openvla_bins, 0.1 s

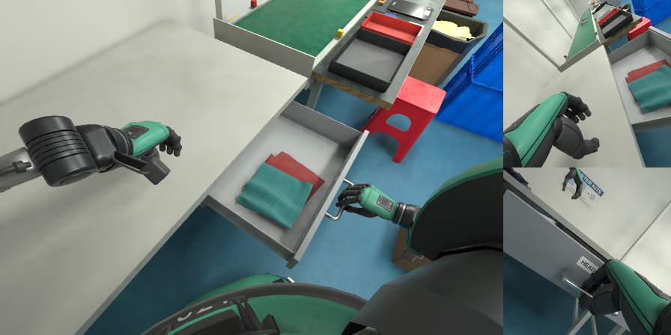R 274 113 687, -51 17 84, -66 -71 -25, 1, tips 15 36 125, 21 53 126, 4 52 125, -13 54 122, -28 55 109. L -177 -11 477, -1 47 88, -29 84 -45, 43, tips 15 -18 124, 21 -75 125, 4 -76 126, -12 -76 122, -28 -78 109. Base. Head -20 52. Camera 1307, 3 -54 -84

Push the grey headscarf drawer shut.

128 128 128 128 128 128 0 130 137 123 127 123 126 129 125 126 129 128 127 129 131 128 128 128 128 128 128 128 113 128 128 128 128 128 128 128 128 128 128 128 128 128 128 128 128 128 128 128 128
